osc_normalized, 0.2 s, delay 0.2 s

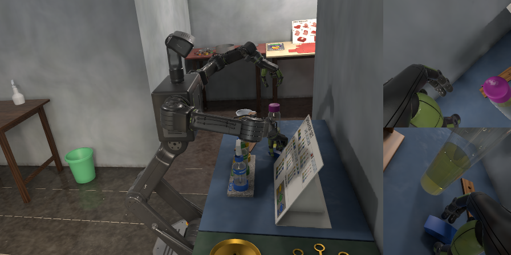R 457 96 821, 0 0 -100, 56 83 0, 41, tips 15 19 124, 24 74 125, 6 75 125, -10 40 66, -21 39 60. L 450 290 1116, 10 -3 -99, -97 21 -11, 39, tips 15 -20 124, 24 -74 125, 6 -74 125, -10 -40 66, -21 -39 60. Base. Camera 396 -1357 1642, -22 89 -41, 98 19 -11

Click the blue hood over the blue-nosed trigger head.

[0.000, 0.000, 0.000, 0.000, 0.000, 0.000, 0.65, 0.000, 0.038, 0.000, 0.000, -0.043, 0.001, 0.000, -0.043, 0.000, 0.000, 0.000, 0.000, 0.000, 0.000, 0.000, 0.000, 0.000, 0.000, 0.000, 0.000, 0.000, 0.19, 0.000, 0.000, 0.000, 0.000, 0.000, 0.000, 0.000, 0.000, 0.000, 0.000, 0.000, 0.000, 0.000, 0.000, 0.000, 0.000, 0.000, 0.000]
